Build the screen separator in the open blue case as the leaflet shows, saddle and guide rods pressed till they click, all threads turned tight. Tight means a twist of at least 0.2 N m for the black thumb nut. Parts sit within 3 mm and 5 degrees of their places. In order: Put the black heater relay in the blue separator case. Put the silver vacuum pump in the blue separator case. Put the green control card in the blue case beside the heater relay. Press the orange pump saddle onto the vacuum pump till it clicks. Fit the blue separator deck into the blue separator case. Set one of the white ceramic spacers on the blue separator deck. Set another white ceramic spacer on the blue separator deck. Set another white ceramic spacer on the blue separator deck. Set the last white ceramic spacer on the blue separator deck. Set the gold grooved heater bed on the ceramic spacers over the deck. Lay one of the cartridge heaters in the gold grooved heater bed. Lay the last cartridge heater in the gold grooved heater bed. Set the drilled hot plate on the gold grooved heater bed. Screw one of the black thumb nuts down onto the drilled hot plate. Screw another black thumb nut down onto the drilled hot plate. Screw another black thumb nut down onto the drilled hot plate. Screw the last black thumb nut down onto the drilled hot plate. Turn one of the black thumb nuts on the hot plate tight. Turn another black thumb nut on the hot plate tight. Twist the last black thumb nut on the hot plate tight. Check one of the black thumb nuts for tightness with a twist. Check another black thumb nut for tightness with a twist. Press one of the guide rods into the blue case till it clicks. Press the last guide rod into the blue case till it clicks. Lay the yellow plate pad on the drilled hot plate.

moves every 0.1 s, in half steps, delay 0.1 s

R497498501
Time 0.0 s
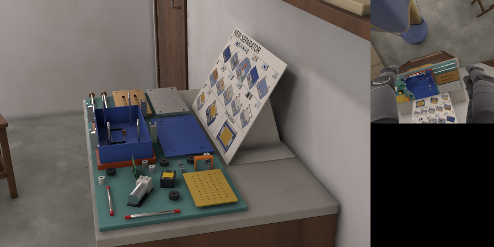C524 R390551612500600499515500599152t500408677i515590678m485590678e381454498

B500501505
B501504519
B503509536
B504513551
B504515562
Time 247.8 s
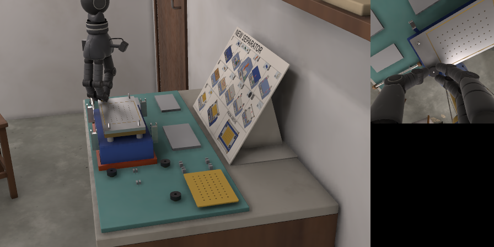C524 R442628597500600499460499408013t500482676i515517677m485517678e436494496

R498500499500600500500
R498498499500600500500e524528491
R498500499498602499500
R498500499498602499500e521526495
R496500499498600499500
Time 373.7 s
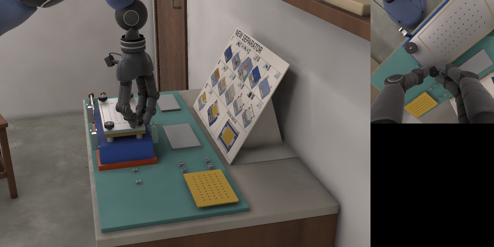C524 R471628551500600500560500580013t500482676i515518678m485517678e448520447

R495498502498582499500t500498500i500501500m500502500
R497498503499546502500t500497500i500503500m500503500
Rt500496500i500503500m500503500
Ri500503500
R497498501
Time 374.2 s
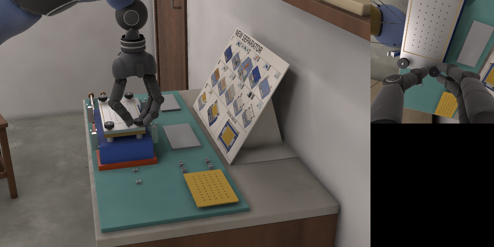C524 R470628551499600500590501543020t500478676i515521679m485521678e450523446

R497498501499484497500e497494501
R499496502499450497500t500499500
R499494502500418500500t500499500m500501500e493486502
R499496502500404500500
R500498500500402500500t500499500e492486499
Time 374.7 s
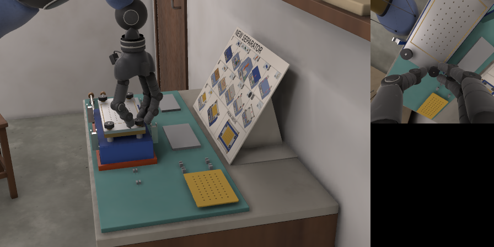C524 R471627551500600499565500576023t500477676i515523679m485522678e449521447

R499498502500404500500i500500499
R499496502500404500500e491486501
R499496502500402500500
R499496502502402501500e491486501
R499498502502400501500
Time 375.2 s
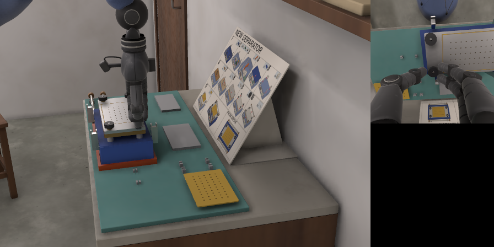C524 R471627551500600500482500598024t500476676i515522678m485523678e446517448

R499498502500400500500e492484504
R499498504500398500500
R499496504500400500500e492484506
R499498504501400498500
R497498501501400498500e490482505
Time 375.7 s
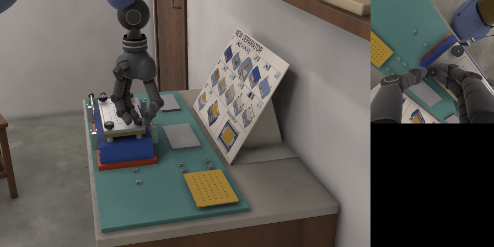C524 R471627552500600500411500546024t500476676i515522678m485523678e444512450

R497498501500398500500
R499496504500398500500e489482509
R497498503500400500500
R496496505502400501500e487480508
R497496503502400501500
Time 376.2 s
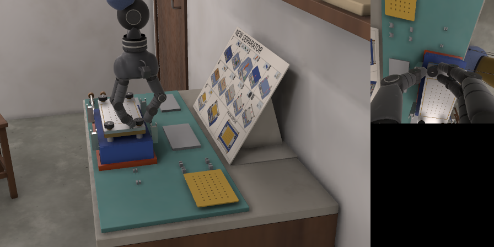C524 R471628552500600499410500457024t500476676i515522678m485523678e441507452

R497496503500398500500
R497498501500398500500e488480511
R497498503500398500500
R495498502500400500500
R495496502502400501500e487482508
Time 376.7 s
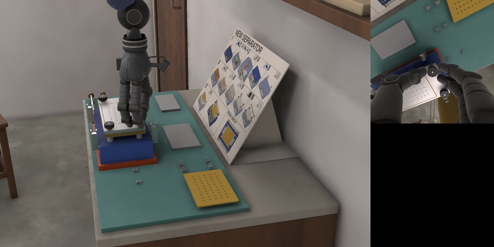C524 R471628552500600499480499402024t500476676i515522678m485523678e437501456

R496496501502400501500
R496496501503398499500
R497498501501398498500e485478512
R497498501500400500500
R496496501500400500500t500505500i500496500m500495500
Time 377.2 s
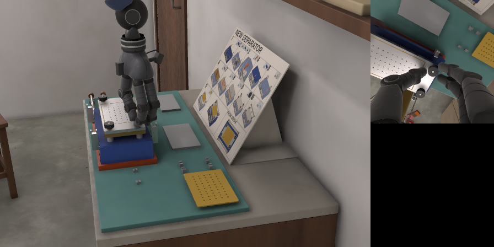C524 R471628552500600499566499425024t500476676i515522678m485523678e433495458

R496496501500400500500e481480512
R494498500500402500500i500496500m500495500
R496498501500432500500t500505500i500496500m500495500
R497496501500470500500t500505500i500501500m500499500
R497498501t500501500i500499500
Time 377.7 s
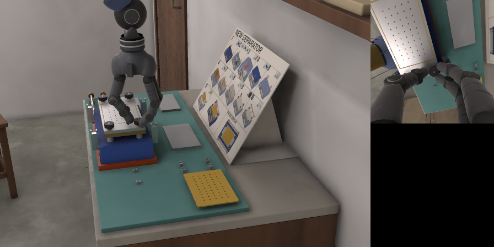C524 R470627552500600499600500490015t500481677i515520678m485518678e428489462

Rt500503498i500496498m500497498
R497498501500504500500t500506497i500493498m500494498
R499498504500534500500t500508496i500492497m500493497
R499498504500572500500t500506497i500494498m500494498e517518489
R499498504500594500500t500505498
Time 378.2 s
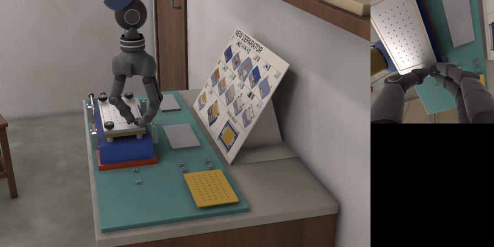C524 R470628552500600499597500475013t500482676i515518678m485517678e429490462

R499496504500600500500t500506498
R499496504500602500500t500507497m500494498e520524486
R499496504498602499500t500508497i500494498
R499496502498602499500
R501498503498602499500e520528486
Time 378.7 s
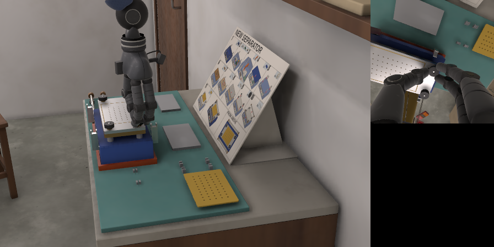C524 R471628553500600499540499408013t500482676i515518678m485517678e433496458

R502498501500602500500
R500496500498602499500e517524489
R500498500498600499500
R500498500498600499500e516522491
R499498497498602499500
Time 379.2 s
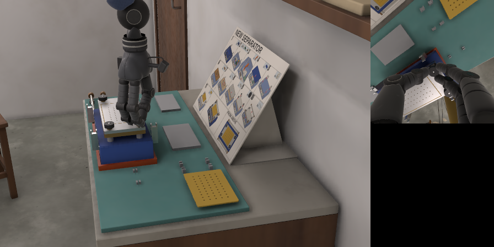C524 R471628553500600500451499413013t500482676i515518677m485516678e438502455

R499498497498602499500
R499498497498602499500e515524488
R499498497498600499500
R497498497498600499500e512520489
R497498497500602500500
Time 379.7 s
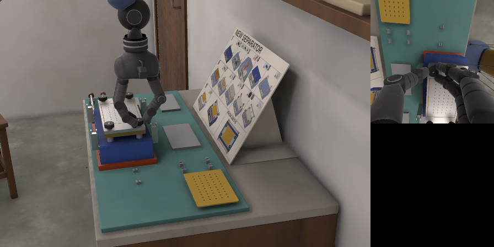C524 R472628552500600499401500486013t500481676i515517677m485516678e441508452

R495498496500602500500e513522487
R495498496498600499500
R494498498498600499500
R494498498498600499500e511522491
R494498498499600502500
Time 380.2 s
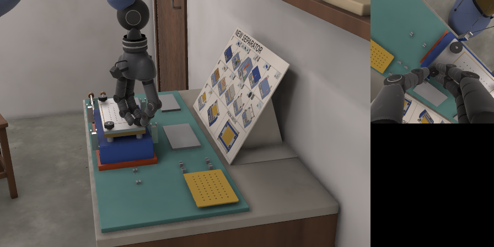C524 R472628551500600500429500571013t500482676i515517677m485516678e445513449

R492498499499598502500e511520493
R492498499498598499500e510518495
R491498501498596499500e510518497
R493498502500596500500e510520495
R493498502500596500500
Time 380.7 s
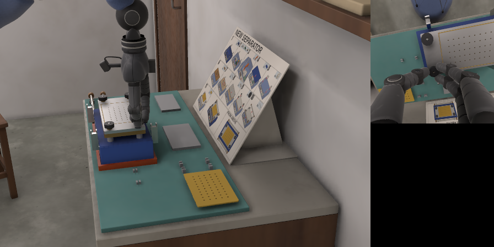C524 R471628551500600500511500599013t500482676i515518677m485517678e447518447

R493498502500598500500t500507498i500496499e510520497
R493498502499598502500t500503499i500498499m500497499
R494498504499596502500t500499500i500499500m500501500
R494498504498584499500t500498500i500501500m500501500e511516499
R495498502498550499500t500497500i500503500m500503500
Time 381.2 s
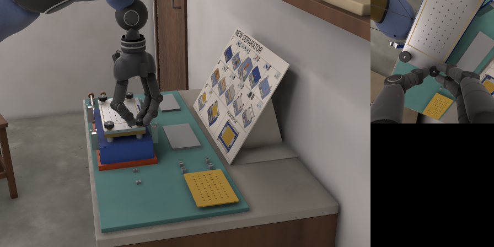C524 R470628551500600500583500555015t500481676i515519678m485518678e449523446

R497498503500518500500t500497500m500503500
hold
R497498501i500502500
R497498501500488500500t500499500i500501500m500501500
R499496502500452500500t500499500m500501500e496492501
